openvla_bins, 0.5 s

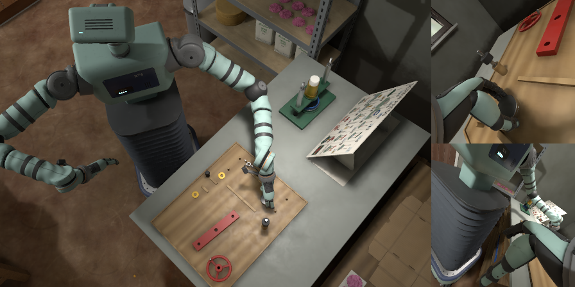R -429 95 1403, -2 20 98, 85 -51 12, 81, tips 13 -10 103, 18 89 104, 3 90 105. L 203 225 1471, 6 45 89, -24 -86 45, 44, tips 13 -10 105, 18 -66 106, 3 -67 106. Base. Camera 1447, -6 -45 -89

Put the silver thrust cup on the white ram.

128 128 128 128 128 128 255 128 128 128 128 128 128 128 128 128 128 127 127 128 128 128 85 129 118 126 128 133 127 128 132 127 128 128 128
